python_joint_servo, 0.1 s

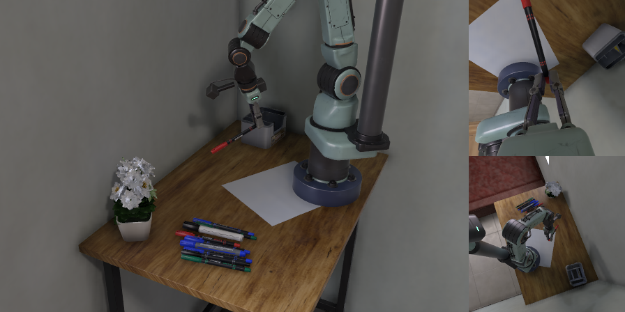R joints -13 7 -13 142 19 48 -20, 169 -64 176, -30 -25 -92, 18 -96 20, 8. Camera 463 1002 661, -19 -86 -47, -98 21 2
arm.servo_j([-0.231, 0.129, -0.228, 2.474, 0.328, 0.831, -0.357])
arm.gripper.move(0.008)

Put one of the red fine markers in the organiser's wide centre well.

arm.servo_j([-0.165, 0.144, -0.319, 2.460, 0.544, 0.827, -0.839])
arm.gripper.move(0.000)
